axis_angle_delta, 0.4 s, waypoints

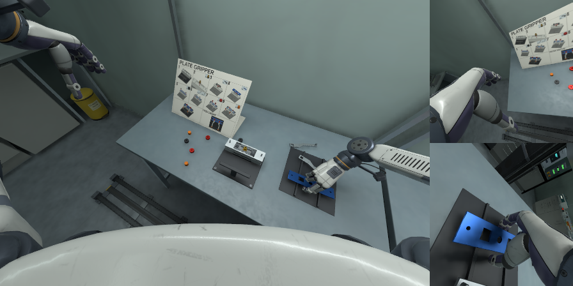R 344 -407 21, 18 19 -96, -72 70 0, 58, tips 16 8 125, 25 80 126, 10 82 125, -10 41 60, -22 40 54. L 472 337 413, 0 0 -100, -100 0 0, 96, tips 15 12 123, 21 -106 124, 4 -106 125, -13 -107 122, -28 -104 102. Camera 122 1 627, 58 1 -82, 1 -100 0

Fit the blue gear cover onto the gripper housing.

right position: -1.5 1.4 0.2; gripper: 8.0; thumb: -0.1 -0.8 0.0; index: -0.1 1.3 -0.1; middle: -0.4 1.2 0.1; ring: 0.0 -0.1 0.6; little: 0.0 -0.1 0.5
left position: 0.0 0.0 0.0
